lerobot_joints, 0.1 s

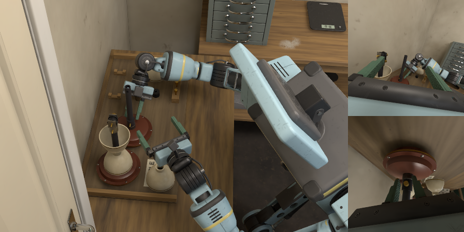R joints 27 55 28 86 -87 86 96, 463 -549 87, 49 52 -70, -86 45 -26, 32. L joints 84 -9 -52 91 -112 35 -20, 469 -272 323, 9 -100 3, -100 -9 -1, 110. Torso joints 336. Base. Camera 822 651 1523, -27 -60 -76, -92 40 1
{"right_j1.pos": 27.3, "right_j2.pos": 55.0, "right_j3.pos": 28.2, "right_j4.pos": 85.9, "right_j5.pos": -86.8, "right_j6.pos": 85.7, "right_j7.pos": 95.9, "right_grip.pos": 29, "left_j1.pos": 83.6, "left_j2.pos": -8.5, "left_j3.pos": -52.3, "left_j4.pos": 91.3, "left_j5.pos": -112.4, "left_j6.pos": 35.0, "left_j7.pos": -20.2, "left_grip.pos": 100, "t1.pos": 335.5, "forward.pos": 0.0, "left.pos": 0.0, "turn_left.pos": 0.0}

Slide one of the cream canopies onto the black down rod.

{"right_j1.pos": 26.8, "right_j2.pos": 55.3, "right_j3.pos": 29.0, "right_j4.pos": 85.7, "right_j5.pos": -86.4, "right_j6.pos": 86.1, "right_j7.pos": 95.7, "right_grip.pos": 29, "left_j1.pos": 83.6, "left_j2.pos": -8.6, "left_j3.pos": -52.3, "left_j4.pos": 91.3, "left_j5.pos": -112.4, "left_j6.pos": 35.0, "left_j7.pos": -20.2, "left_grip.pos": 100, "t1.pos": 335.6, "forward.pos": 0.1, "left.pos": 0.1, "turn_left.pos": 0.0}
